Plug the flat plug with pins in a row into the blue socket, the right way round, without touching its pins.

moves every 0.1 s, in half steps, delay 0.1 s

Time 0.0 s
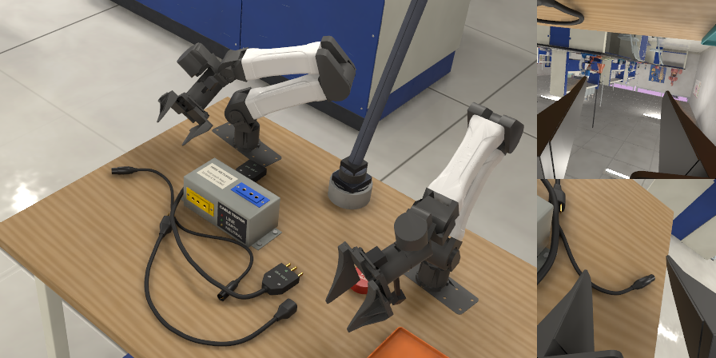C539 R463779628445543428424438520075 L551784503418539458548504412075

hold
L489490488505496497500
L473474473514490494500
L458468473524484488500
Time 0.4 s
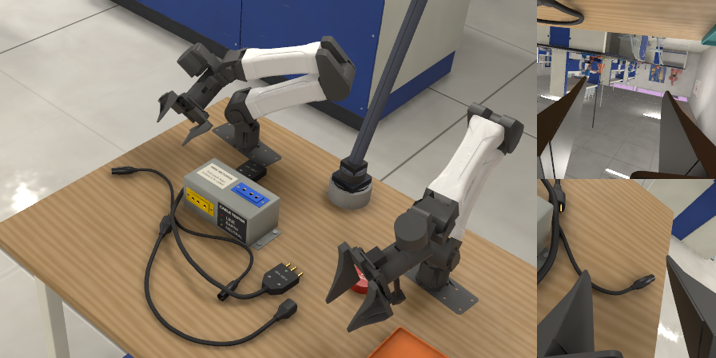C539 R463779628445543428424438520075 L551784503418540458548504412075

L449464489534478485500
L460476528541474481500
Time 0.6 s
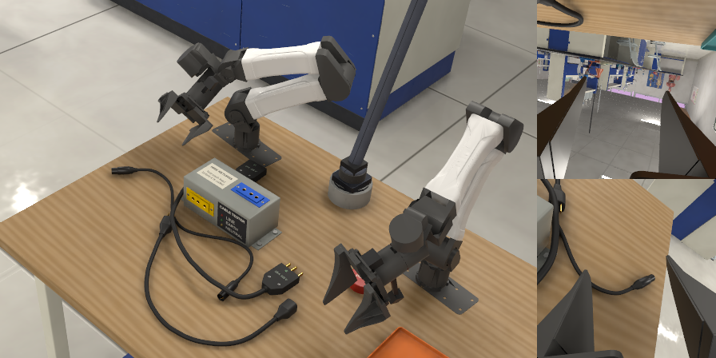C539 R463779628445543428424438520075 L548783501420544459549507413075

L486502575549470475500
L510526607553466468500
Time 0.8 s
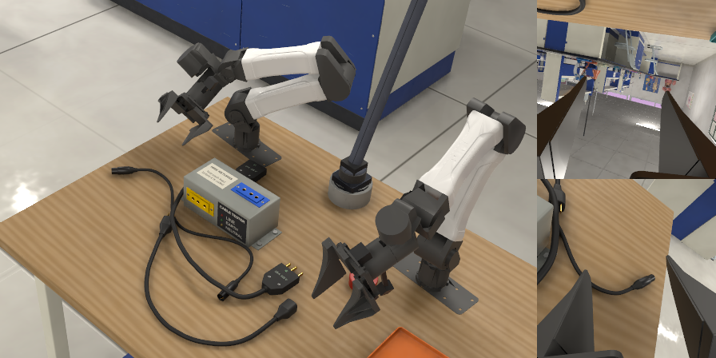C539 R463779628445543428424438520075 L543777501421546459551511414075

L529540619551462461500
L537544620542458456500
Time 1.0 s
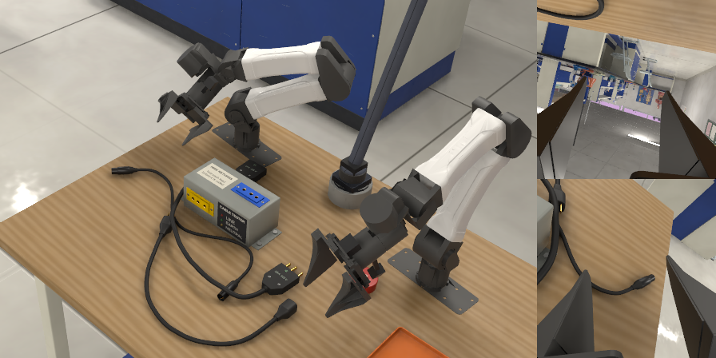C539 R463779628445543428424438520075 L540778508425554463554518417075

L536542611531454453500
L522538601517454457500
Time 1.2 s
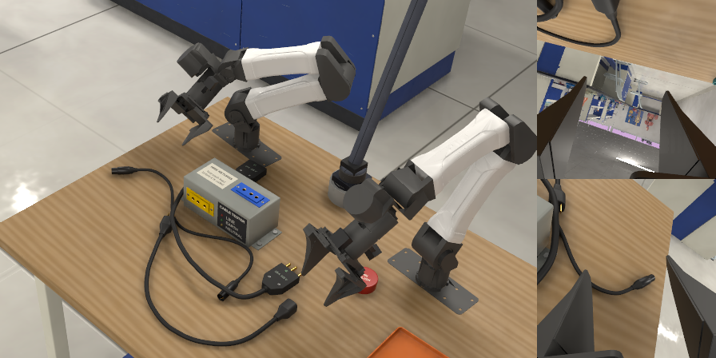C539 R463779628445543428424438520075 L541782519432565467559522422075

L508540592503456461500
L498542585490460470500
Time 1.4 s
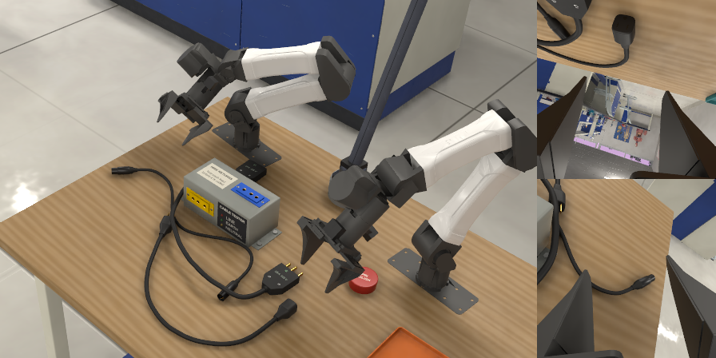C539 R463779628445543428424438520075 L541784528440573468564521426075

L489538578481468480500
L481530571474476490500
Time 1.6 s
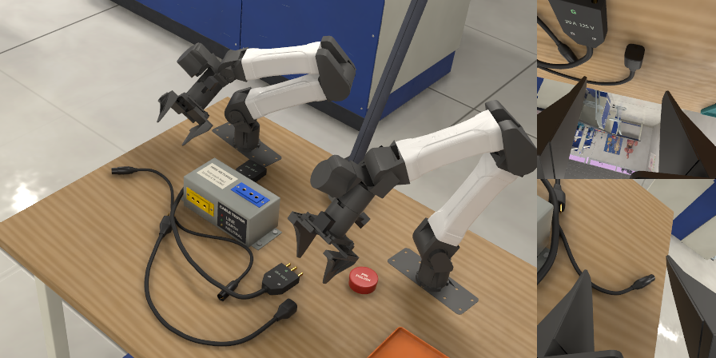C539 R463779628445543428424438520075 L540788537449579466569515429075

L474520565473484498500
L470524552477492501500
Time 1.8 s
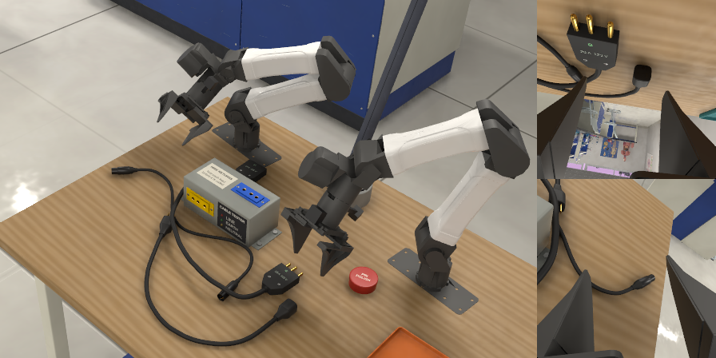C539 R463779628445543428424438520075 L539792545454580462571508430075

L471538535483500501500
L475544513490504499500
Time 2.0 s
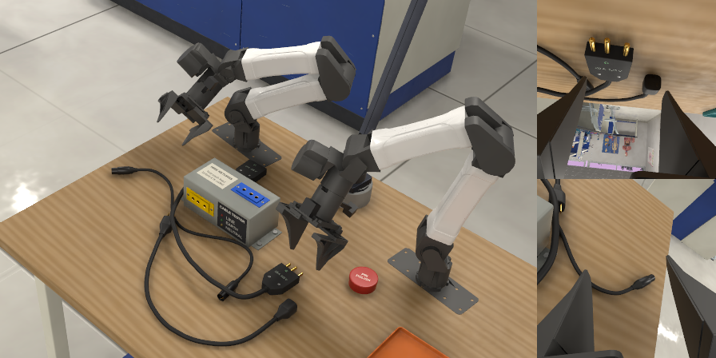C539 R463779628445543428424438520075 L538794551455579458571503430075

L478538498494504500500
L484530491498502501500
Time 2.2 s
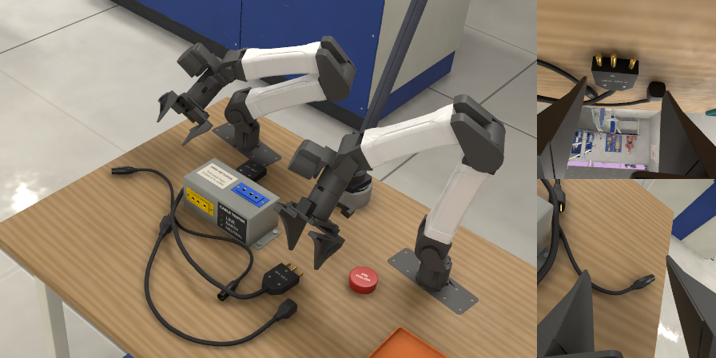C539 R463779628445543428424438520075 L537798553457579456570499429075

L493522489
hold
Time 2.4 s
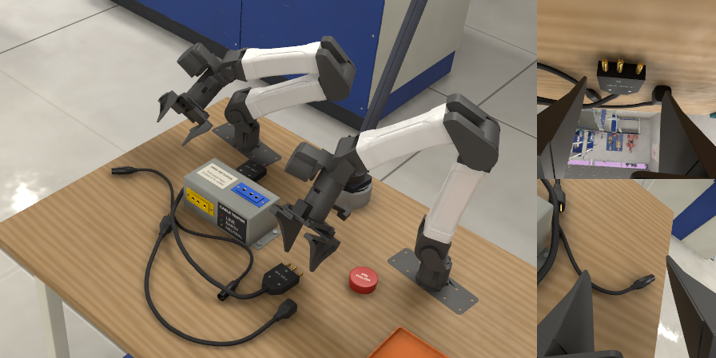C539 R463779628445543428424438520075 L536799553456578456570500429075

hold
L496514493498500499500
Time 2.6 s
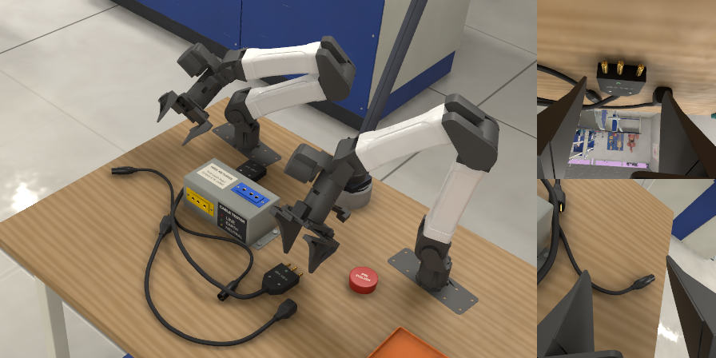C539 R463779628445543428424438520075 L535800552455578456570500428075

L478516489503492509500
L459518484509484519500
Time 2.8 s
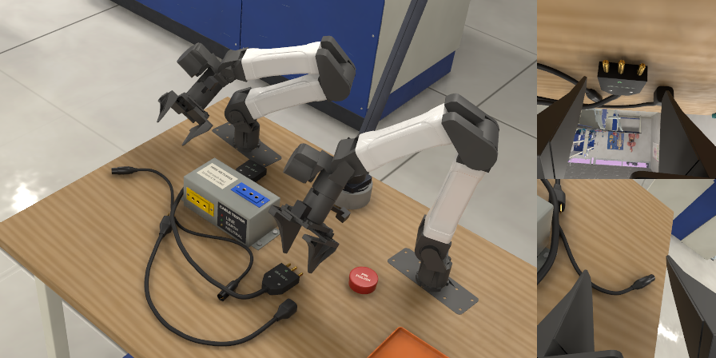C539 R463779628445543428424438520075 L535800552455578456570500428075

L452526477
L457532475504490514500
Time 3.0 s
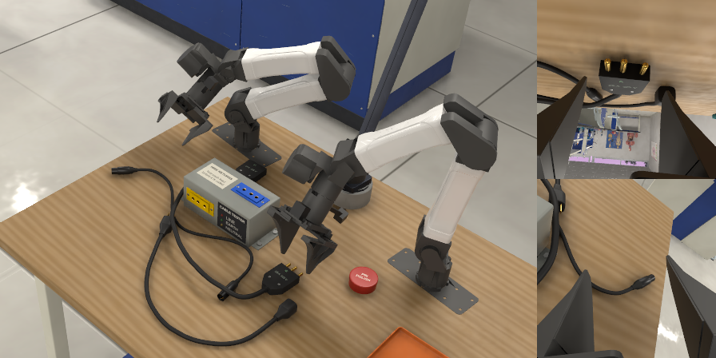C539 R463779628445543428424438520075 L533800551454577456571502430075

L469536478502496507500
L480538482502502501500
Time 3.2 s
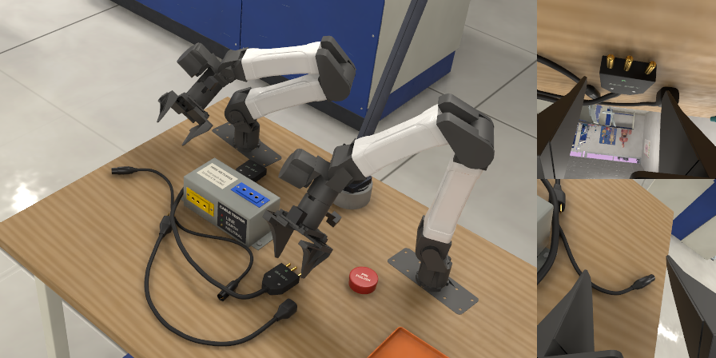C539 R463779628445543428424438520075 L530801549453576454574506433075

L492536485501502496500
L497532489502502494500
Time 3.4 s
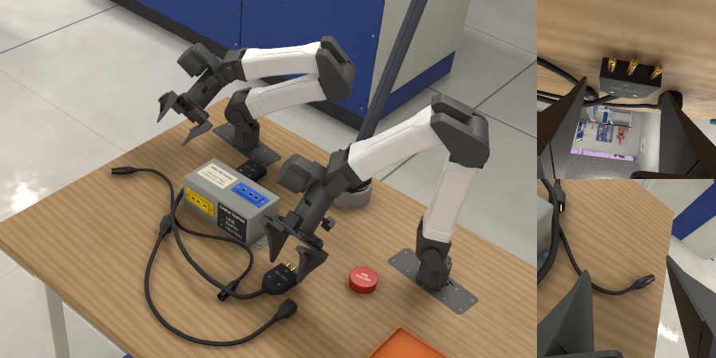C539 R463779628445543428424438520075 L528803548453575454575506434075

L502526494
hold
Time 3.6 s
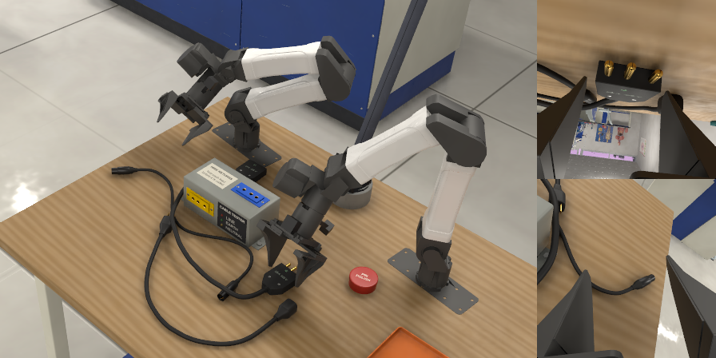C539 R463779628445543428424438520075 L528804546453575453575506434075

hold
hold
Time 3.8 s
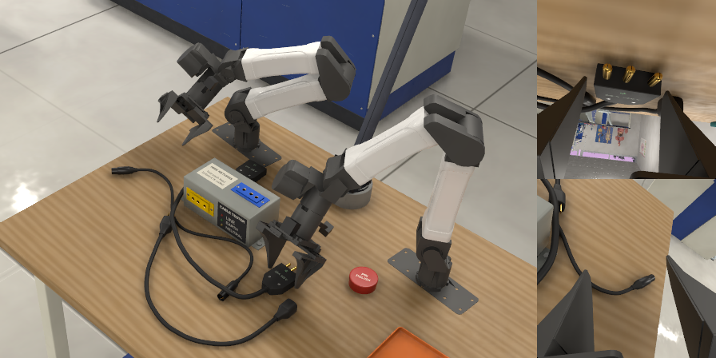C539 R463779628445543428424438520075 L528805546453575454575506434075

R500500500500500500468 L504518499503502497460
L506518500503502497460
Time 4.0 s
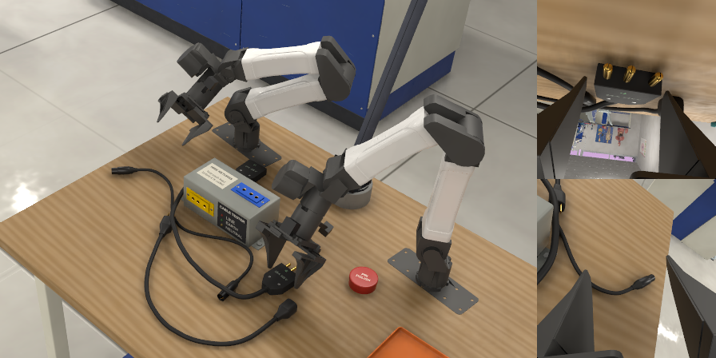C539 R463779628445543428424438520073 L528805546453575454575506434075

L506518500503502497460
L506518500501502496460
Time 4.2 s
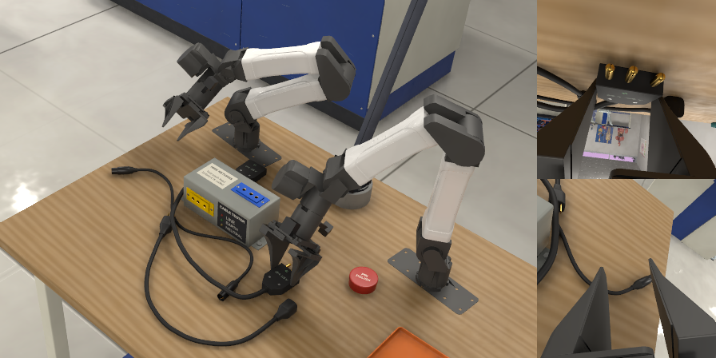C539 R463779628445543428424438520043 L527805546453575454575506434053

L507510498501504496490
L509470498493508494490
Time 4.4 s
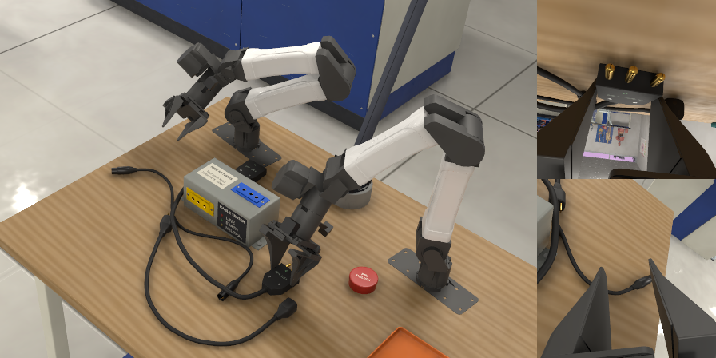C539 R463779628445543428424438520043 L527805546453575454575506434053

R494496500500502500500 L511428497486514492490
R464472494502508501500 L509410497475524494500
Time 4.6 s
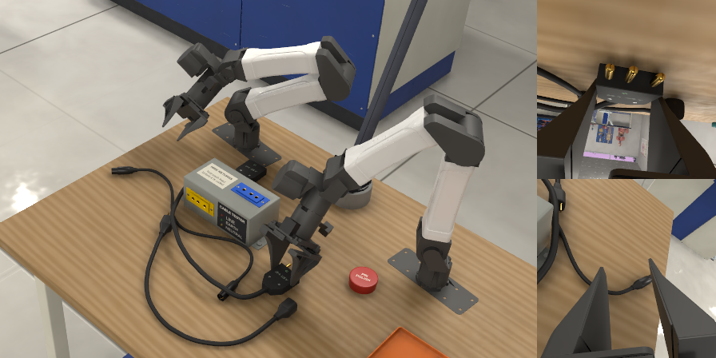C539 R463779628446543428424438520043 L528805546453575454574505433053

R434444483502512501500 L502402494466532500500
R430432462507504496500 L494414492459540504500
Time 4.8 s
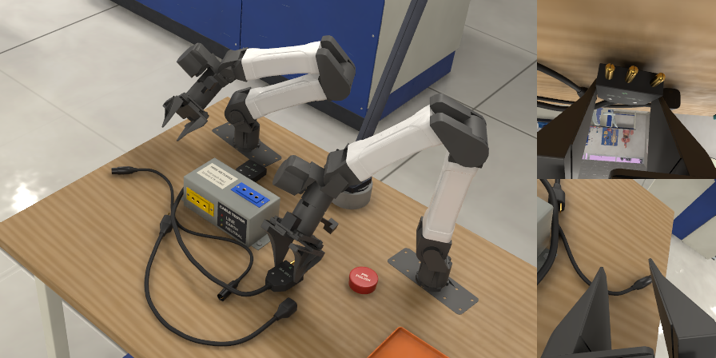C539 R463779627447544428423439520043 L529800547453575454571501429053

R437428452510492495500 L495434490452544500500
R465436450509480492500 L497444489449544497500
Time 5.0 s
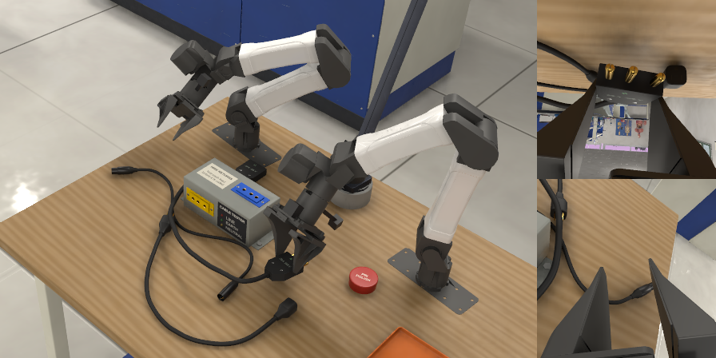C539 R460775623450546427421442517043 L529795547448571453564496424053

R499454456508470488500 L499448489446546499500
R526462462506460485500 L499450489446544499500
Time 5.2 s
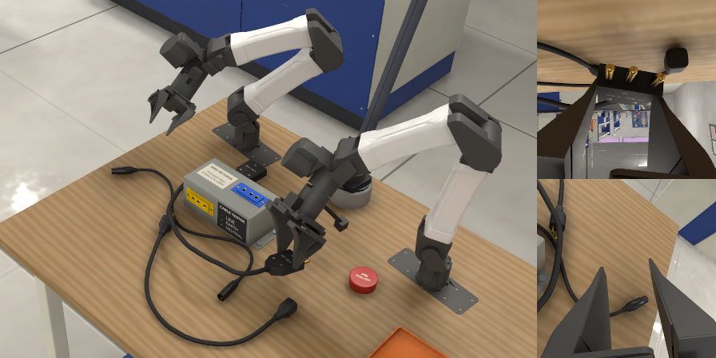C539 R457770619455548425419442511043 L529792547445567451556486418053

R546466464508452481500 L502450488446544500500
R556458460504444478500 L499448489446542500500
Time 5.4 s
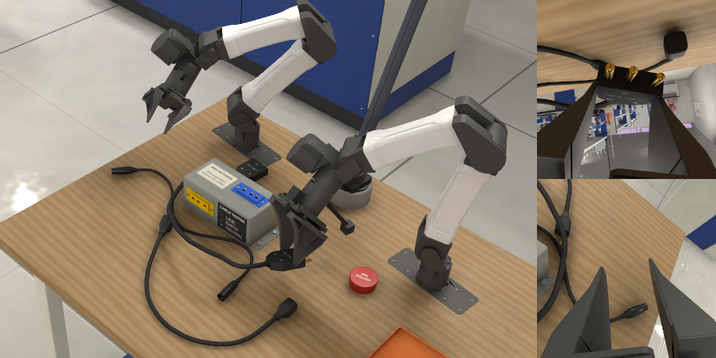C539 R457767617462551423417445505043 L530790546441563450547476415053

R559448455500442479500 L497446491444540500500
R555444450498444479500 L496442493444538500500
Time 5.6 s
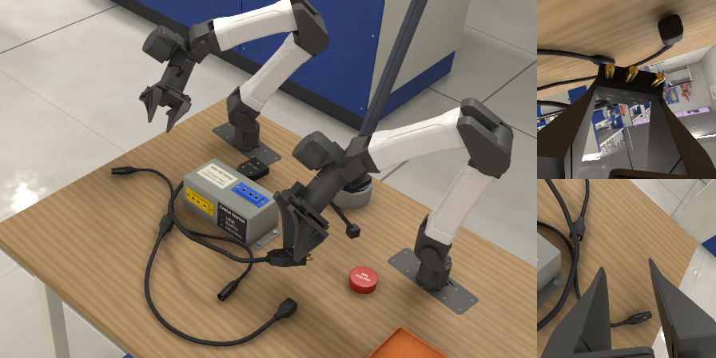C539 R459764614473554420415448494043 L531788546437559449538466414053

R551446446498448479500 L493442494444538500500
R548448443498450479500 L493444496444536500500
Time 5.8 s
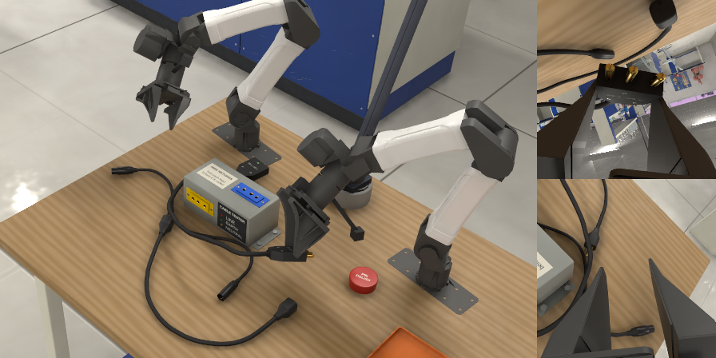C539 R461761611486554417414452483043 L531786546433554449530456415053

R545450440499452477500 L493444496444534500500
R546452437499454477500 L490446499442532497500
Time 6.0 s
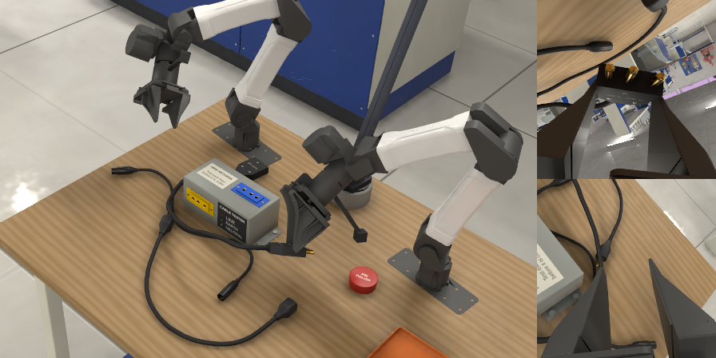C539 R464757606498555417414456473043 L531783546430549448522446419053

R549454433501456477500 L489446503442532497500
R554460431502456478500 L488446505440530497500
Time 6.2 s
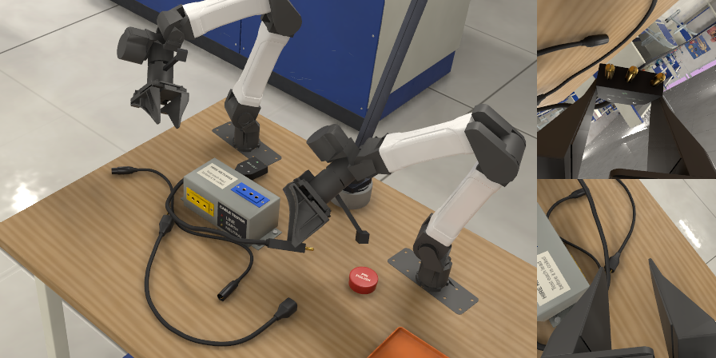C539 R466754601509555417416460464043 L531781546427544448515436425053

R558466425504456478500 L488448505441528495500
R559470422505458476500 L488452507439528494500
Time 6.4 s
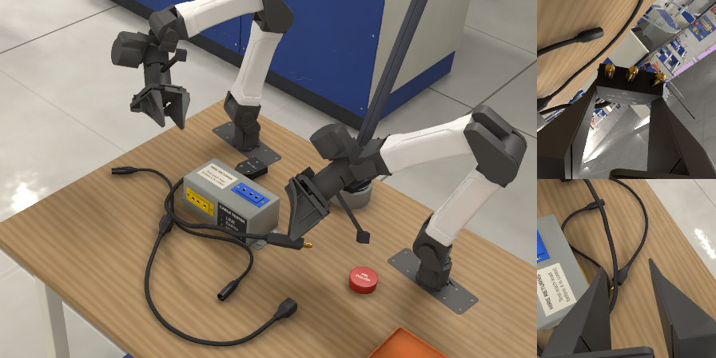C539 R469751596520555419419463455043 L530778546424539448509427432053

R564476419507458475500 L486456511440526492500
R570476419510460474500 L486460512438524490500
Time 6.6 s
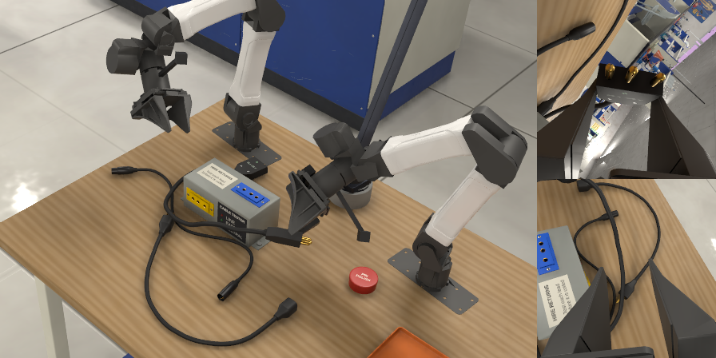C539 R473750590531555423423467446043 L529776546422534448504419442053

R574478420512462472500 L485460516436524489500
R582480422514462473500 L484462518435522487500
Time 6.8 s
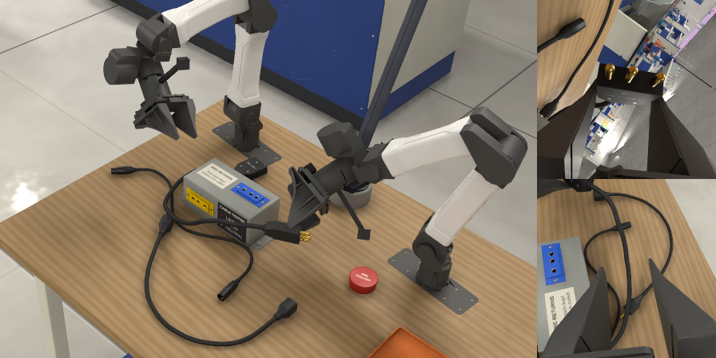C539 R477749584541556428428471437043 L529773547420528448501412452053

R587484424516462474500 L488466519436520485500
R593488425516462475500 L489466522436518485500
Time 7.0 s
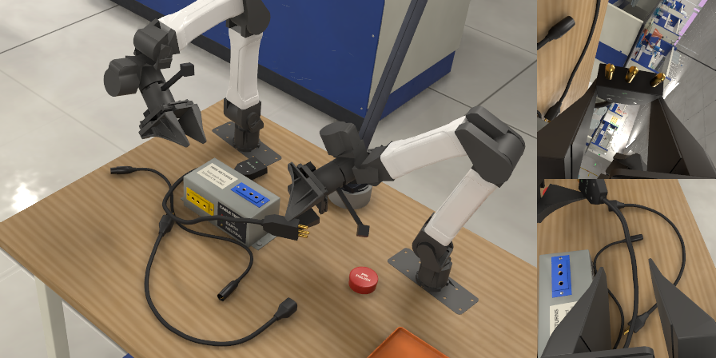C539 R483748578550556434434475429043 L528771547418523447497407464053

R599490427518460476500 L493468523436516483500
R604494433517462478500 L496472522436514483500
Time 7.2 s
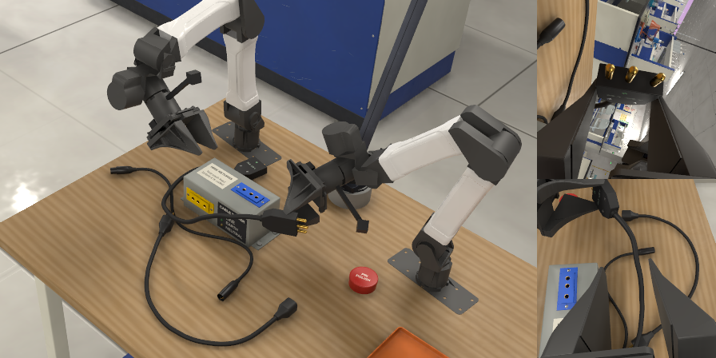C539 R490747572559556441441480422043 L527769549417519447493403476053

R604498439518464480500 L500478521439512482500
R601500449518468482500 L501482519443510481500
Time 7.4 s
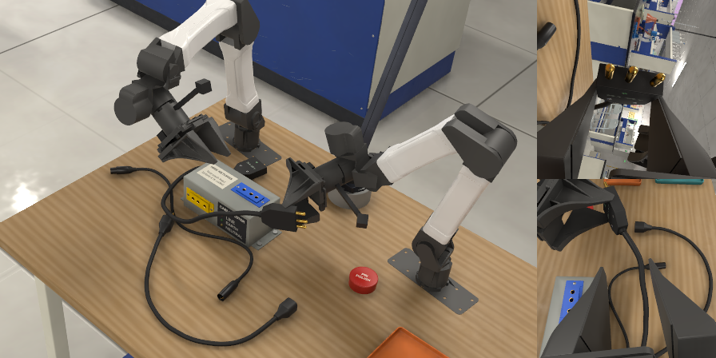C539 R497747567566555449449483415043 L527767550416514447490401489053

R593506455515472486500 L503484520449508483500
R581520459512478489500 L503488520457508483500
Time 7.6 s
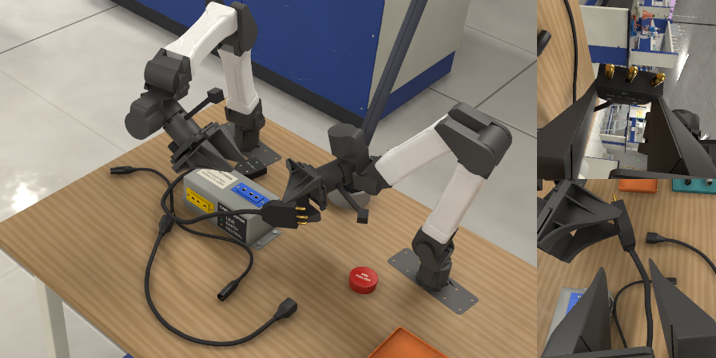C539 R504747563572555457457487411043 L527766551416511447487401500053

R568534462507484492500 L503494518463508485500
R550530471501490496500 L504504514469506485500
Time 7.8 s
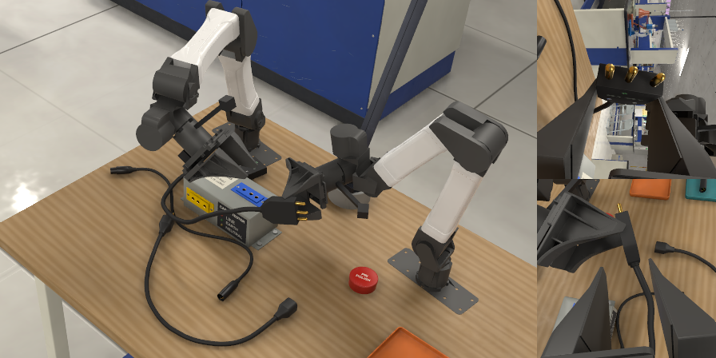C539 R511749560575555463463490408043 L527764552416508447485401508053

R536518477493496502500 L505512512475506484500
R523516486 L503516509
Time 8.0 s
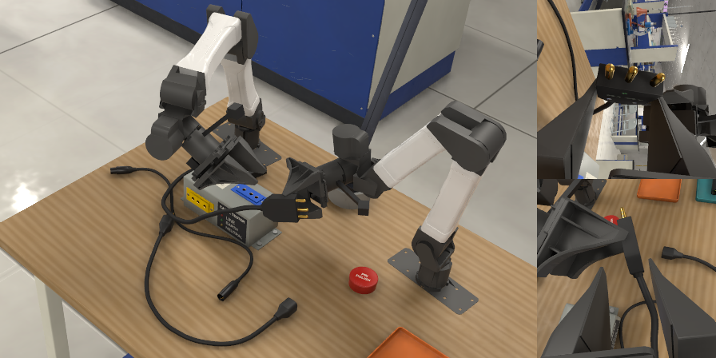C539 R515750559576555466466490407043 L527764552416507447484402512053

R518518495498500501500
R513510498
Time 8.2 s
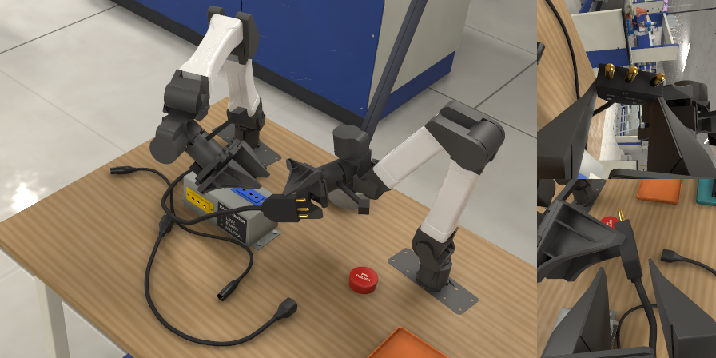C539 R516752558577555466466490407043 L528764552416507447483402514053

R511500499497500503500
hold
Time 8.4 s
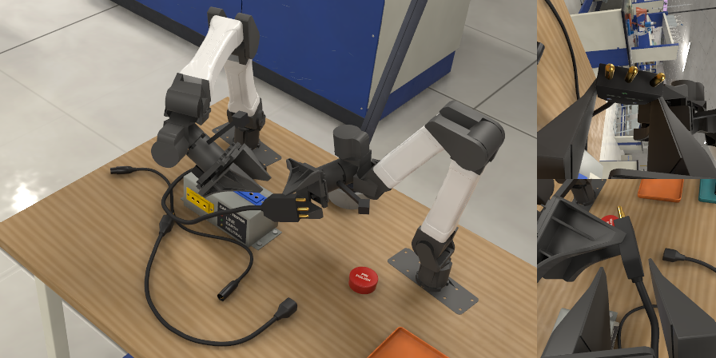C539 R516753558577555466466490407043 L528764552416507447483402514053

hold
R526524476496496507500
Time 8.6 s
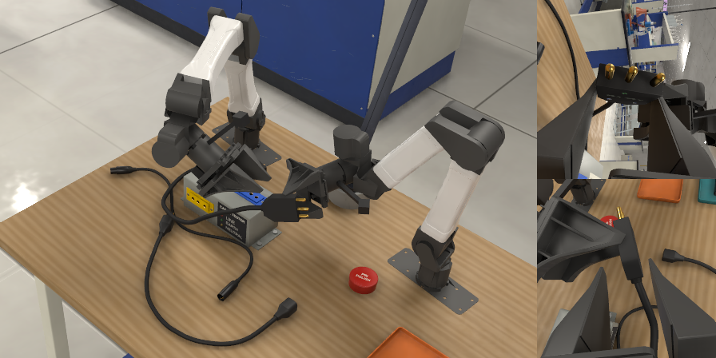C539 R517753558577555466466490407043 L528764552416507447483402514053

R542552456495494511500
R552570451497492512500
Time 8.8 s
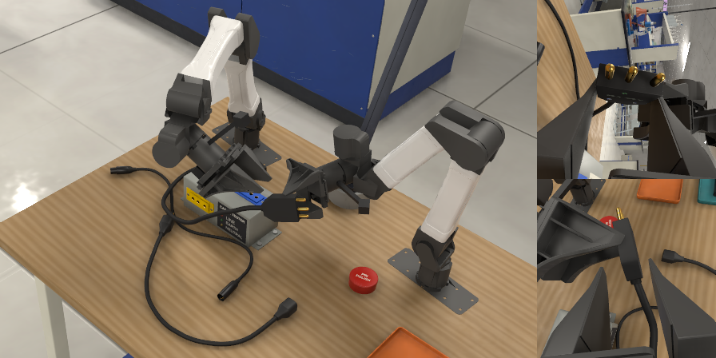C539 R517753557577555466466489407043 L528764552416507447483402514053

R549584456502494509500
R533588468
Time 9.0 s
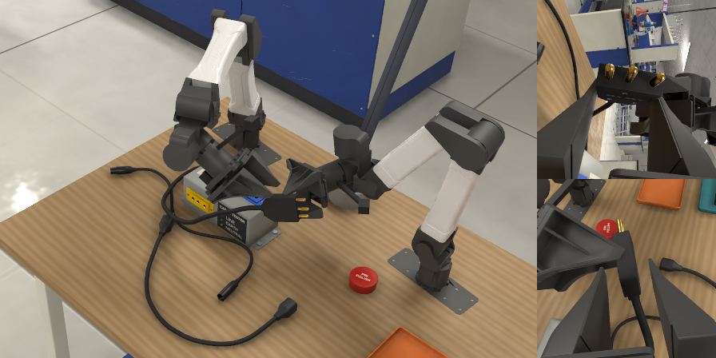C539 R522755554577555467470485406043 L528764552416507447483402514053

R521580479509502505500
R519576487511500505500
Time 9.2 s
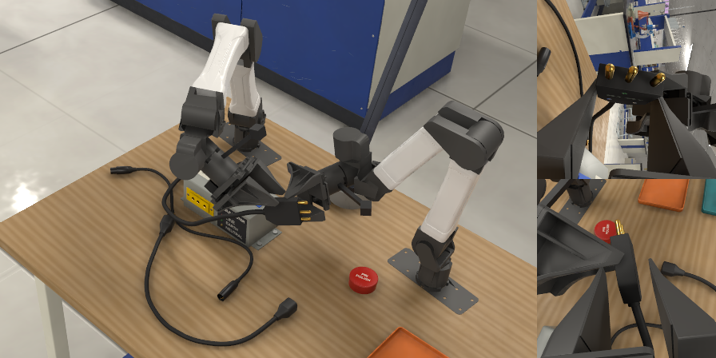C539 R524758553577555467470485406043 L529765551417507445481403516053

R519574493
R516570496512498508500
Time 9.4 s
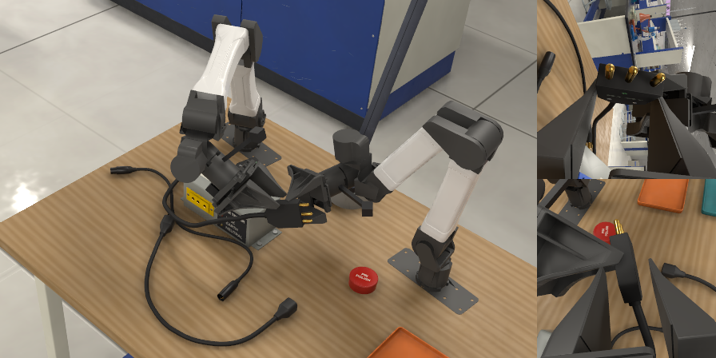C539 R525759552578553467470485406043 L529766551418508444480403517053

R516570496
hold
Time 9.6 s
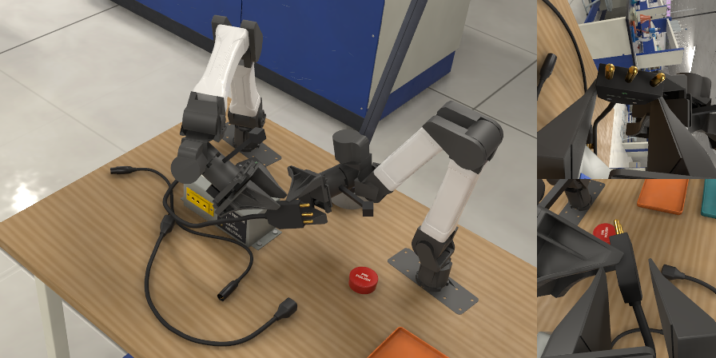C539 R525759552578553466470485406043 L530766550418508444479404517053

hold
R525576495506492508500
R536586492499486504500
R540596491499484504500
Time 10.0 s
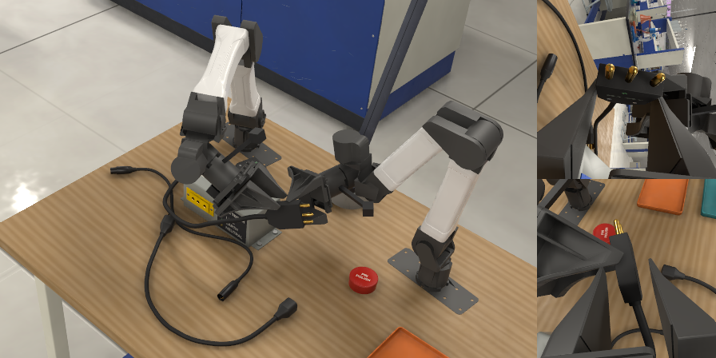C539 R525759552578552466470484406043 L530766550418508443479404517053

R542606492
R541608496507486511500
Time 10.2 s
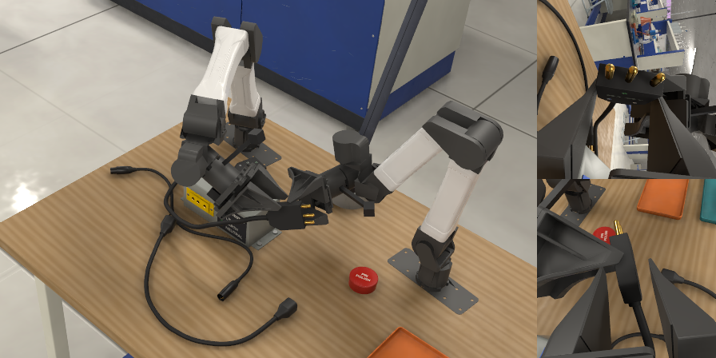C539 R526760552580549466471483406043 L530766550419508442478404517053

R539608501511488514500
R539606503
